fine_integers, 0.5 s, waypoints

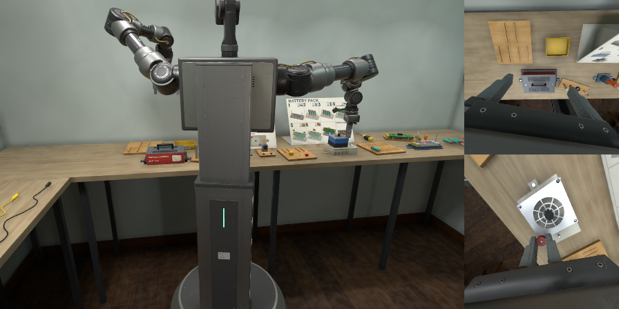R 496 -620 914, -1 -1 -100, 100 -7 -1, 18. L 455 378 1139, 0 0 -100, 0 -100 0, 110. Base. Camera -1122 -106 1356, 94 8 -34, 8 -100 0
49600,-61952,91396,-22993,-21398,159,1765,45522,37800,113851,31415,-15,2,11000,0,0,0

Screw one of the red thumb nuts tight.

49615,-61960,91376,-30159,-8932,169,0,45551,37808,113838,31414,-14,0,11000,2,0,3
